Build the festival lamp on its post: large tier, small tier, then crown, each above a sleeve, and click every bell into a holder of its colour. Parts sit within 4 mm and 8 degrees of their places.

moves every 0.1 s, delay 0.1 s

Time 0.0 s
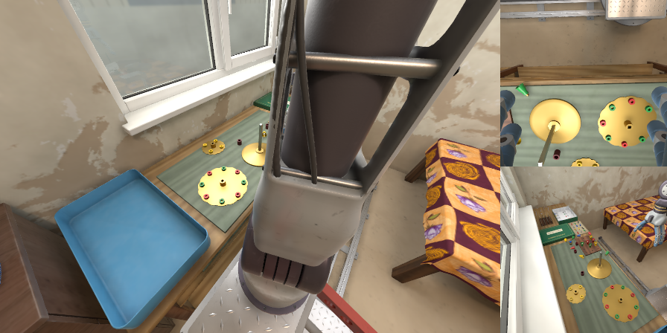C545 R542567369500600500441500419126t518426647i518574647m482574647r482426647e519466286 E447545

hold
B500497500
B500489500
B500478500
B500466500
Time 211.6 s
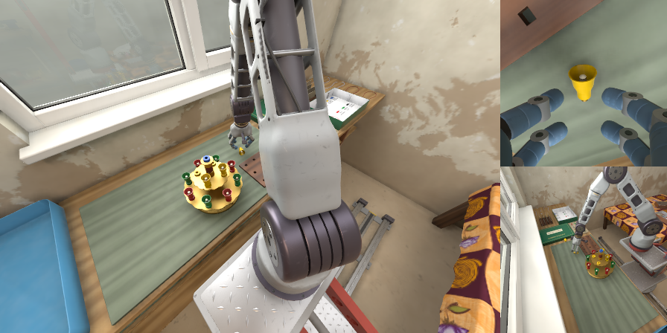C549 R489633406490592537403499476036t519474646i518525646m482525647r482475646e506490343 E457549

R504496485531500507500
R503503486523500505500
R503505490516500503500
R501504496
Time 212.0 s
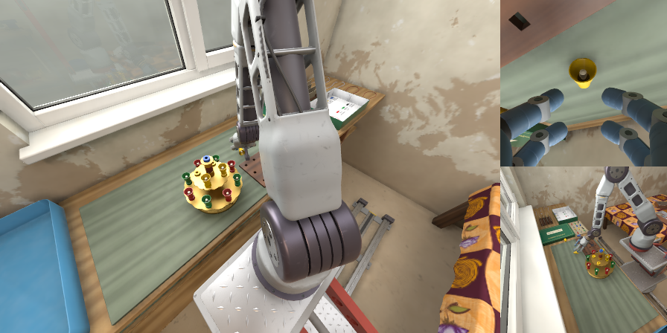C549 R491633401483574565403499476036t519474646i518525646m482525647r482475646e505493346 E457549

R500502499503500500500
R500500501501500500500
hold
hold
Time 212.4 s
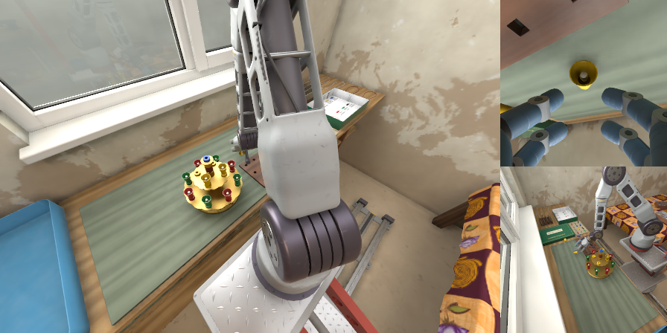C549 R491633401483572567403500476036t519474646i518525646m482525647r482475646e504494347 E457549

R499504502500499500500
R498510504
R498517508500499500500
R497520509500498500500t500501500i500499500m500498500r500501500
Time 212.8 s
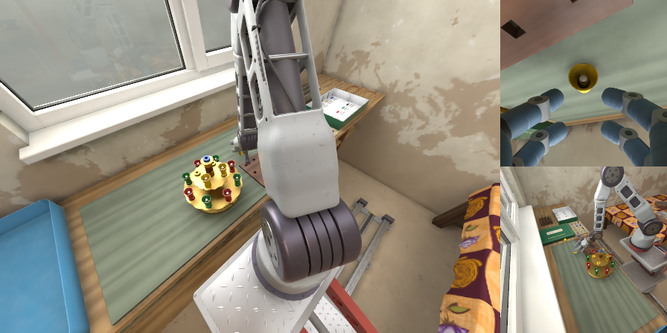C549 R490637403482572567403500475036t519474646i518526646m482525647r482475646e504498350 E457549

R498517508t500504500i500495500m500494500r500505500
R498511505t500508500i500492500m500491500r500508500
R499506503t500510500i500490500m500494500r500506500
Rt500504500i500495500m500494500r500504500
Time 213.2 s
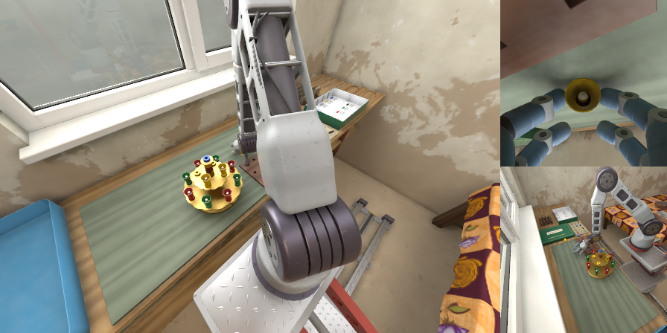C549 R489642405481572567404500473023t519480646i518519647m482518647r482481646e503503355 E457549

Rt500499500i500501500r500504500
Rt500515494i500478490m500478490r500521491
R500500500t500531484i500458474m500460474r500540475
Rt500540474i500448459m500453459r500547461
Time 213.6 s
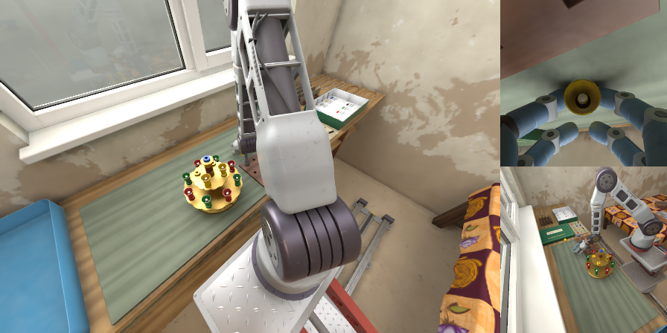C549 R489642405481572567404500473019t519482646i518517646m482505642r482494642e503503355 E457549

Rt500538475i500450461m500462468r500538469
Rt499537476i500450462m500463470r500537471
Rt499536477m500464471r500536472
Rt499537477i500448461m500463470r500537471
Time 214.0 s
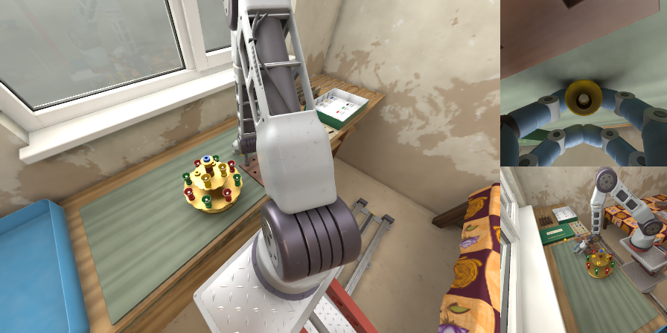C549 R489642405481572567404500473018t518484645i518517645m482504641r482495641e503503355 E457549

R500499500t500537476i500448460m500462469r500538470
R500493500
R499484499498501501500t501538476i500448459m500462468r500538469
R496472494494504501500
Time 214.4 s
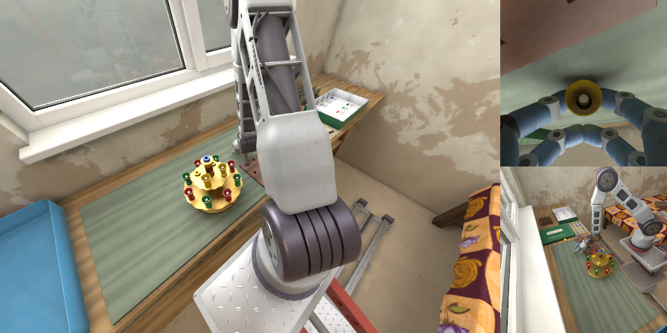C549 R489639405481573566403499474018t518484645i518517645m482504641r482495641e504500352 E457549

R493463488488506502500
R489459479482508502500
R487461474478510503500
R484466470474511504500
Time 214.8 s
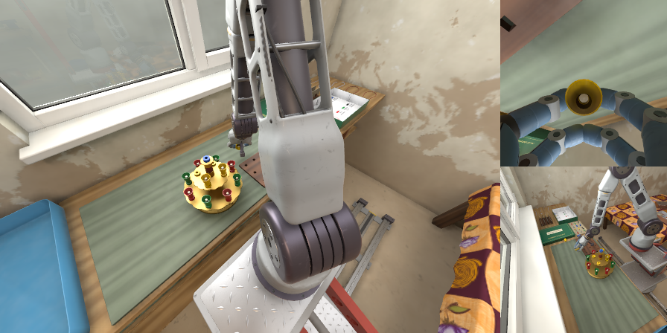C549 R485624397486585551401492485018t519484645i518517645m482504641r482495641e505483333 E457549

R485471469472512504500
R486475468470511503500
R484477469469511504500
R484479470468511503500
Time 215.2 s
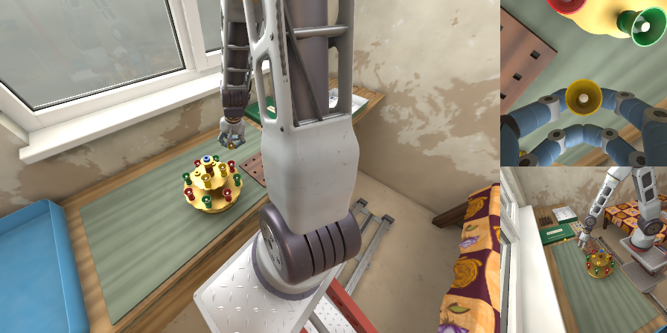C549 R480614383487598516401486506018t519484645i518517645m482504641r482495641e508476322 E457549

R485481470467510503500
R486482469466508502500
R486482468466507501500
R485483468468505500500
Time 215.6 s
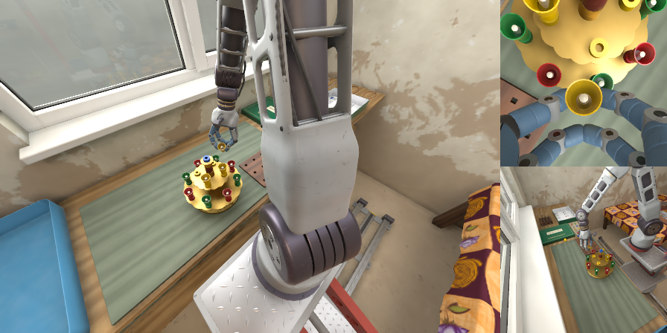C549 R474606369484595473403491524018t519484645i518517645m482504641r482495641e507478325 E457549

R485484470472503500500
R489488477479501500500
R493492484486500500500
R496496492
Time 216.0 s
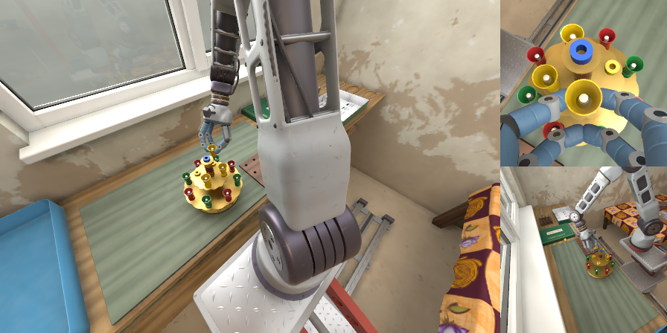C549 R469600358484583446404499528018t519484645i518517645m482504641r482495641e504481330 E457549

hold
hold
hold
hold
R498508503
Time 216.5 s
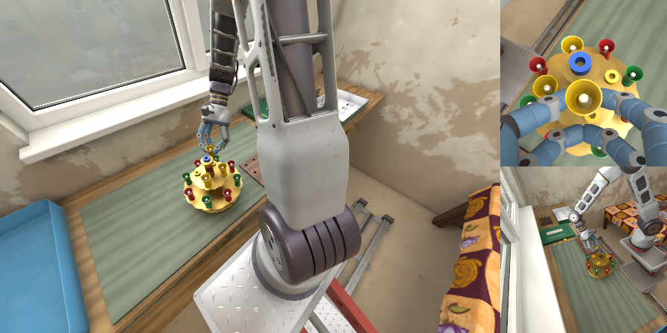C549 R469599358484582445404500528018t519484645i518517645m482504641r482495641e503481330 E457549

R496515506
R494518508
R495516506
R497514504
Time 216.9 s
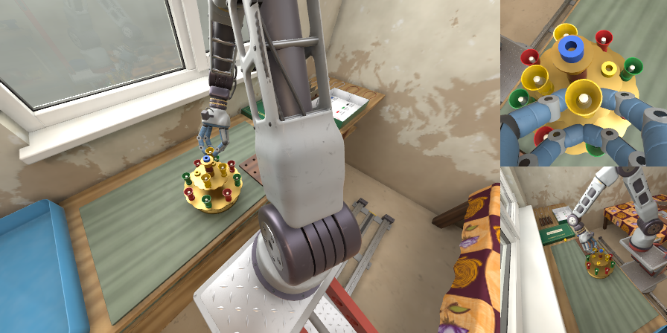C549 R467606360484582445404500528018t519484645i518517645m482504641r482495641e501485335 E457549

R500511501
R500509501
R500509500
R500508500
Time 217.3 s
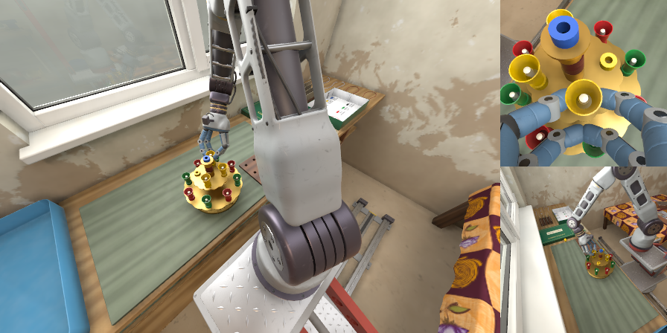C549 R467610361484582445404500528018t519484645i518517645m482504641r482495641e500488338 E457549

R500506500
R500503500
hold
hold
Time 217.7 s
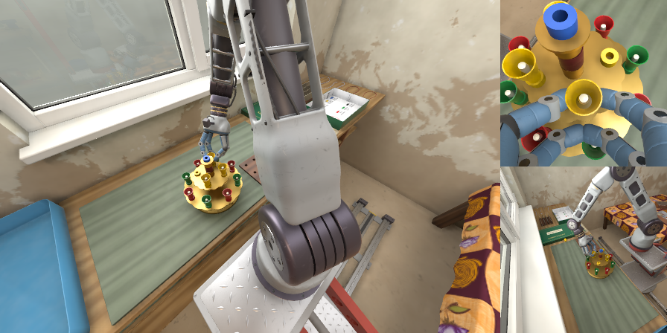C549 R467612361484582445404500528018t519484645i518517645m482504641r482495641e500488338 E457549

R500500500
R500501500
R500504500
R500507500
R500509500
R500510500
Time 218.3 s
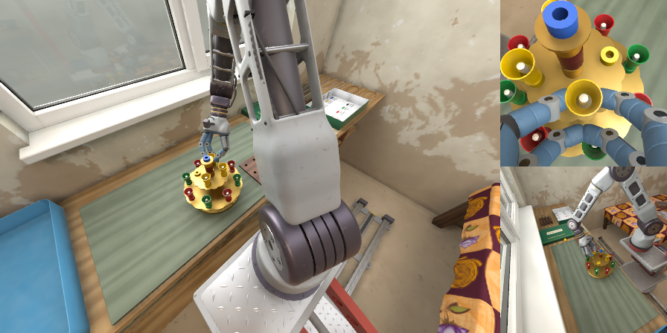C549 R467613361484582445404500528017t520484645i518517645m482504641r482495641e499489339 E457549

R500511499
R500512499
hold
hold
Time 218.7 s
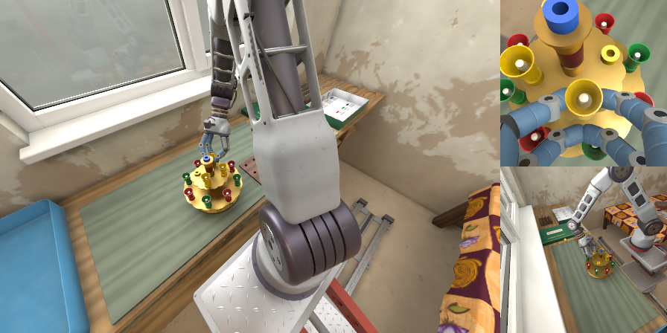C549 R467613361483581444404499528017t520484645i518517645m482504641r482495641e499490341 E457549

hold
R500505500t499521490i500469485m500478486r500522487
R500500501t499500500i500499500m500499500r500501500
R500500501t500499500i500500501m500500501r500500501
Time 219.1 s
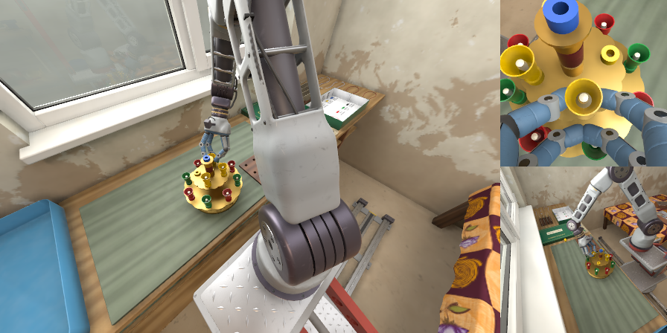C549 R467613361483581444404500528018t520484645i518518645m482504641r482494642e499490340 E457549

Rm500500499r500500499
Rt500500499i500499499m500500499r500500499
Ri500500499m500500499r500500499
Rt500496500i500504499m500504500r500496500
Rt499492501i500507500m500513503r500488503
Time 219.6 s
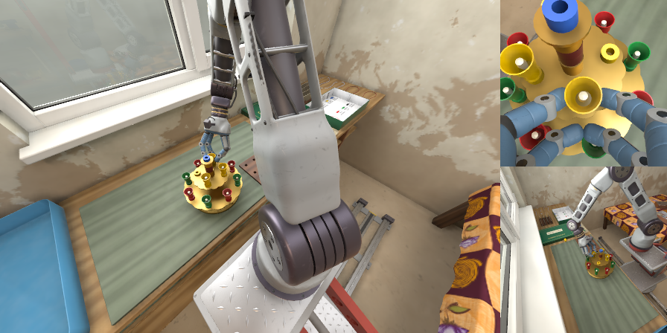C549 R467613361484582445404500528023t520481645i518520646m482507642r482492642e499489340 E457549

Rt499491502i500507501m500516504r500486504
Rt499495501i500504501m500514503r500487503
R500499500t499500501i500501501m500509502r500492502
R502493505500501500500t499502500r500495501
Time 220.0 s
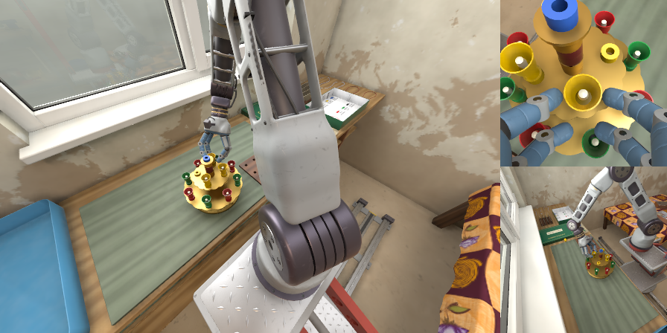C549 R467613361484582445404500528038t519473646i518526646m482521646r482478646e499489340 E457549

R505488511500503500500m500503501
R513488521503513499500
R522492529505524498500
R528498532506532496500
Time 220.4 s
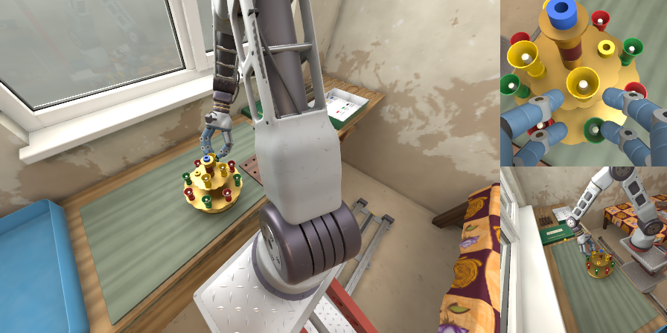C549 R469610366480583447406500535036t518474647i518526647m482525646r482475646e503488339 E457549

R529505531506535495500
R528507528506537494500
R527508526506538493500
R524509524505538492500
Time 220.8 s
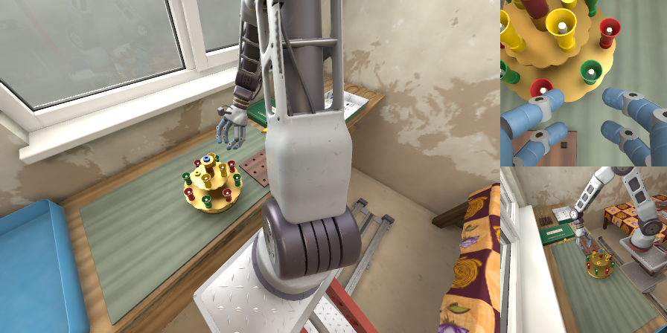C549 R481611381464589471438500579036t518474647i518526647m482525647r482475646e515484337 E457549

R522510522504538491500
R521510521503538491500
R520510520502538491500
R518509520501539491500
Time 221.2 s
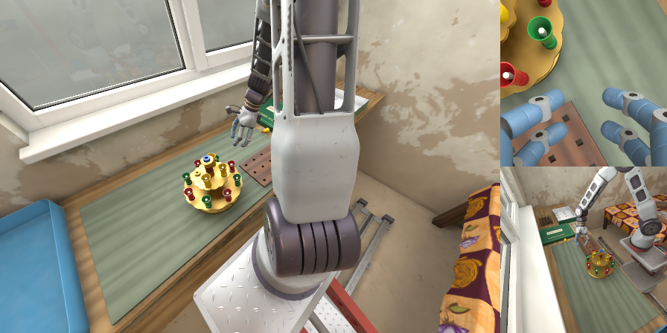C549 R489615389465593492481501598036t518474647i518526647m482525647r482475646e518482335 E457549

R516509519499539491500
R515508519498539491500
R514509520497539491500
R513509521496539492500
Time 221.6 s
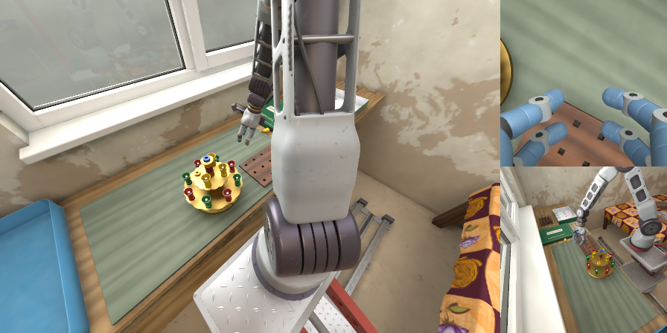C549 R497619399479597509542501591036t518474647i518526647m482525647r482475646e517483336 E457549

R512509521494539493500
R512509523494539494500
R512510524493539494500
R512510525492539495500
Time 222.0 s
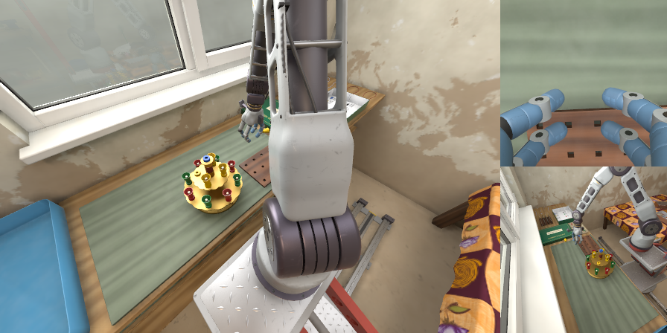C549 R503623408493599508583501556036t518474647i518526647m482525647r482475646e515489344 E457549

R513509526492539496500
R513509527492539498500
R514510529492539499500
R514511531491539501500
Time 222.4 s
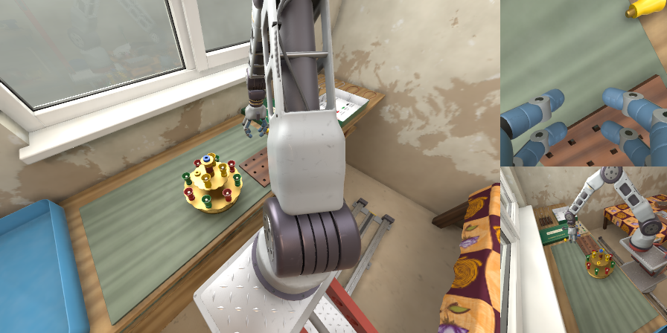C549 R508626419500600498600500505036t518474647i518526647m482525647r482475646e516499354 E457549

R516511533491539502500
R517512534492538503500
R519512536493537503500
R520513537494535504500
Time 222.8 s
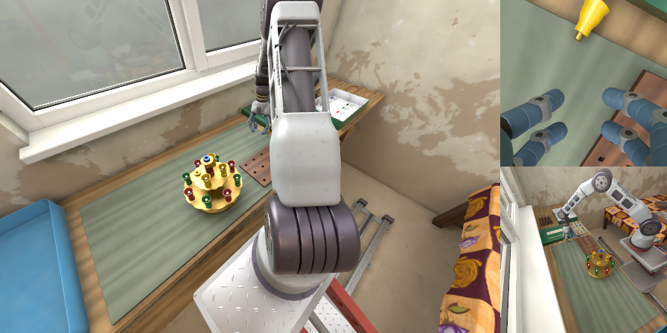C549 R514631432493599487588500452036t518474647i518526647m482525647r482475646e523514366 E457549

R519512536495531504500
R516510528497523504500
R511507519498515503500
R506503510500508501500
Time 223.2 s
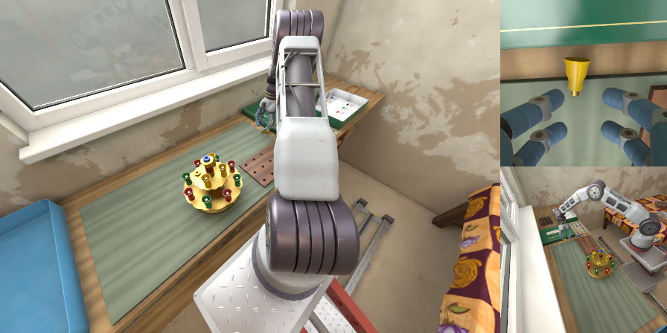C549 R521635445482597485563500422036t518474647i518526647m482525647r482475646e529527373 E457549

hold
hold
R500500500500499500500
hold
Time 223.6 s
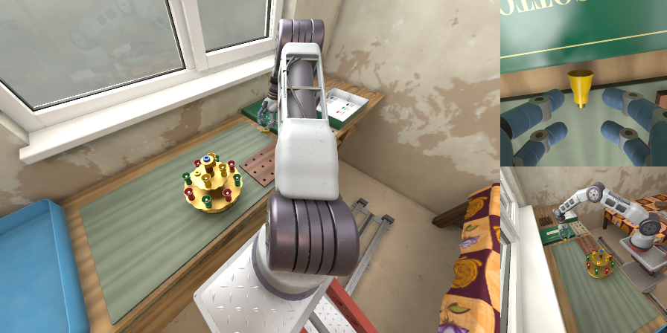C549 R522636447481597486559500419036t518474647i518526647m482525647r482475646e530528373 E457549

hold
R498504500500501500500
R496510500
R496517500
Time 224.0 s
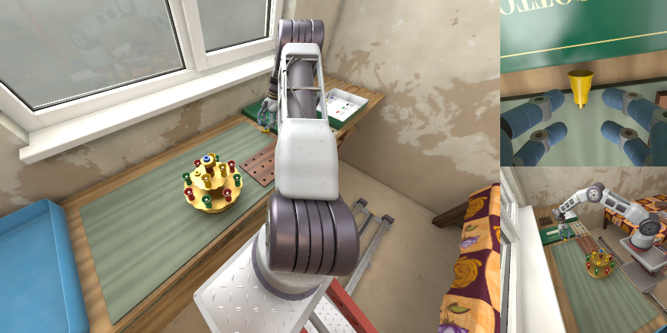C549 R522637447481597486559500419036t518474647i518526647m482525647r482475646e529529374 E457549

R497521500t500502500i500498500m500498500r500501500
R499519500t500505500i500495500m500495500r500505500
R500513500500501500500t500508500i500492500m500492500r500508500
R500506500t500505500i500490500m500495500r500510500
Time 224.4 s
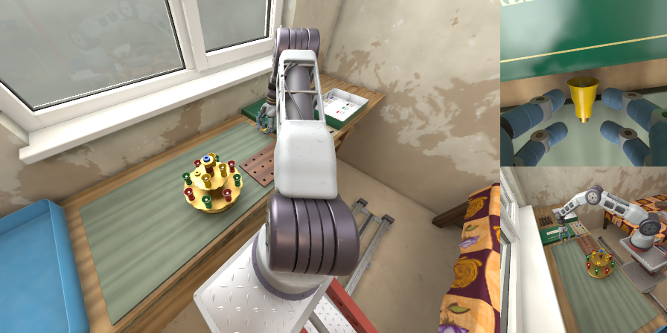C549 R521644447481597486559500419030t518478647i518523647m482523647r482477646e529534375 E457549

R500502500t500505500i500495500m500495500r500505500
R500500500t500501500i500499500m500498500
Rt500516494i500478490m500478491r500520491
Rt500530483i500458474m500460475r500539475
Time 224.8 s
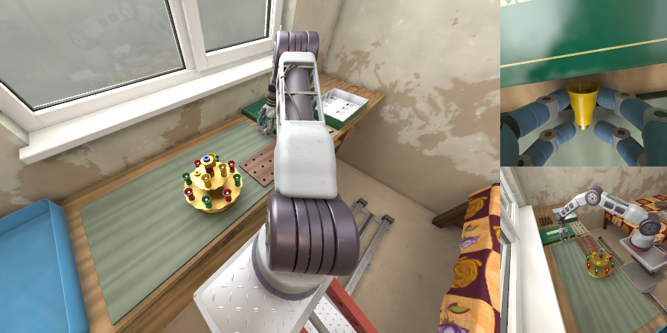C549 R521645447481597486558500419023t518481647i518520647m482517646r482484646e529534376 E457549

Rt500539475i500448460m500453462r500546463
Rt500536476i500451463m500464472r500536472
Rt500534479i500452465m500465474r500534474
Rt500533480i500453467m500466475r500534475
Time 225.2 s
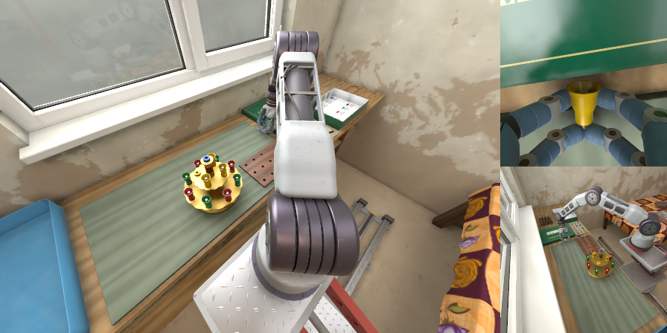C549 R521645446481597486558500419018t519484645i518518646m482507643r482493642e529534376 E457549

Rt500533479i500452465m500465474
R500499500500499500500t500535477i500450461m500463471r500536471
R500493499500496500500t500537476i500448459m500461469r500538469
R500486497501492499500
R496478491502482498500
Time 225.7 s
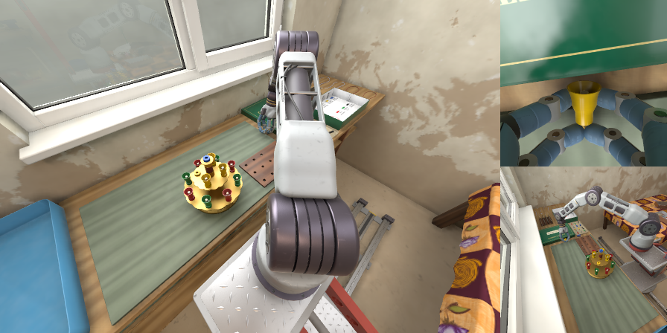C549 R521643446481597485561500421018t519484645i518518646m482507643r482493643e529532375 E457549

R490475484503472497500
R485477477504465497500
R483484473504462497500
R482491472505460498500
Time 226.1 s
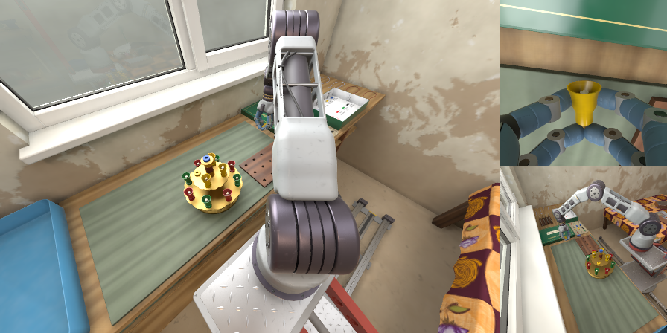C549 R518635440489598485584500445018t519484645i518518646m482507643r482493643e524522371 E457549

R483494473505459498500
R484496474505459499500
R485498476505460500500
R486500477506460501500t499537475i500448458
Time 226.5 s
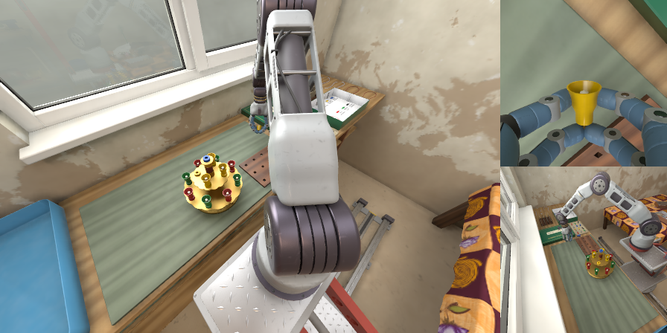C549 R510632428501599490600500507018t519484645i518518646m482507643r482493643e516508361 E457549

R485501478506460502500
R485501479505460503500
R485502480504459504500
R485502480504459504500
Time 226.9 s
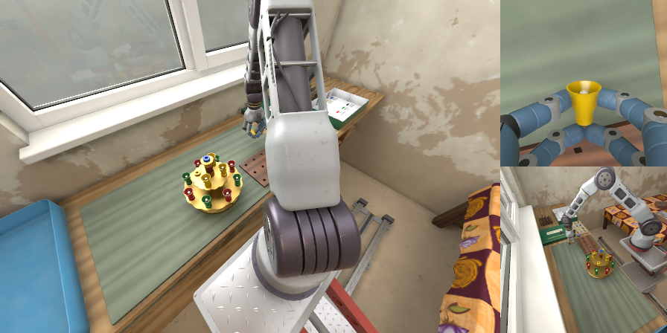C549 R504633420501600499580500559018t518484645i518518646m482507643r482494643e513501355 E457549

R484504480503460505500
R482505480503460505500
R481507480502460506500
R480511480501462506500
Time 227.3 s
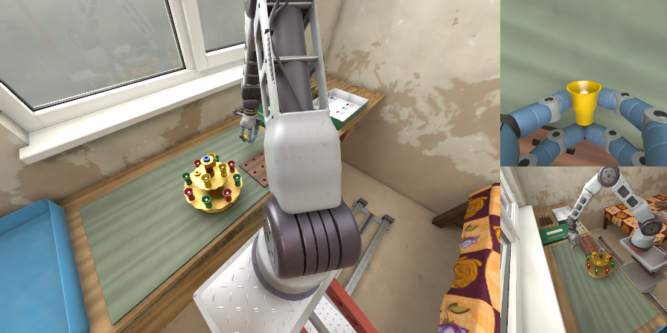C549 R497635411494600502535500594018t518484645i518518646m482507643r482494643e511498352 E457549

R481515483501466505500
R487517489500474504500
R494516495500483503500
R498514500500492502500
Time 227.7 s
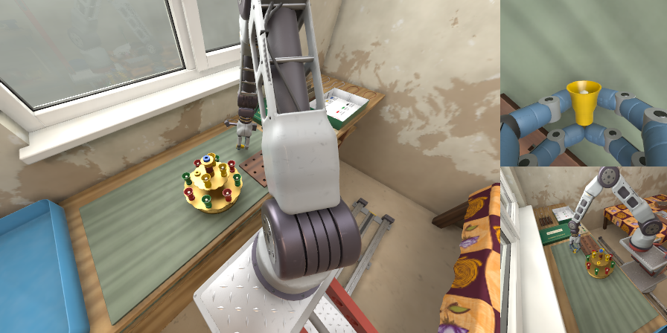C549 R491640405487599499493500600018t518484645i518518646m482507643r482494643e509501354 E457549

R499511500
R500506500500499500500
hold
hold
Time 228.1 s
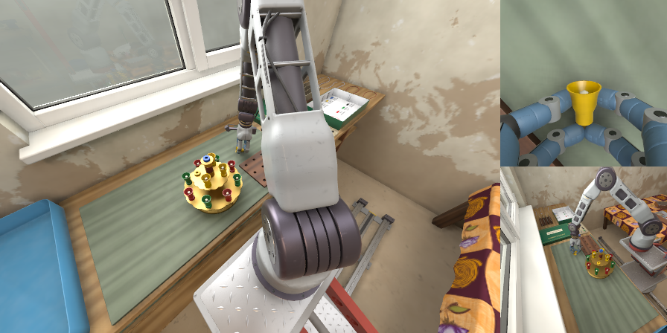C549 R491644405486599498488500599018t518484645i518518646m482507643r482494643e509502356 E457549

R500500500
R500501500
R499503500
R499504500500501499500t500537475i500448457m500461470r500538470
R499505500
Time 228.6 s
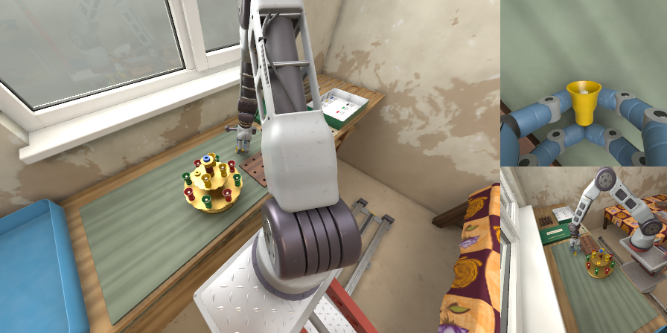C549 R490645405487599499489500599018t518484645i518518646m482507643r482494643e508503356 E457549

R500506500
R500500500
hold
hold
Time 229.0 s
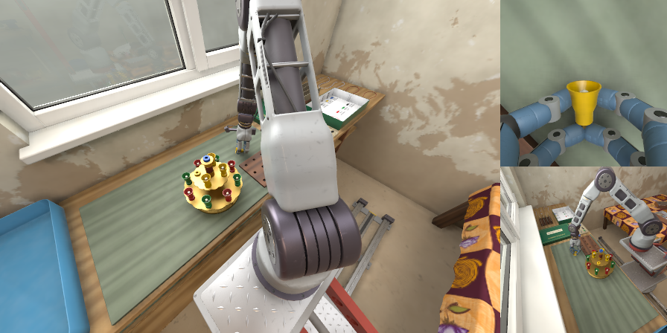C549 R490645405487599499489500599018t519484645i518518645m482506643r482494642e508503356 E457549

hold
Rm500463471r500537471
hold
Rt500530483i500456471m500470480r500529480
R500499500t500511496i500482494m500489495r500511495
Rt500499500i500499500m500500501r500500501
R500499499i500501500m500501500r500499500
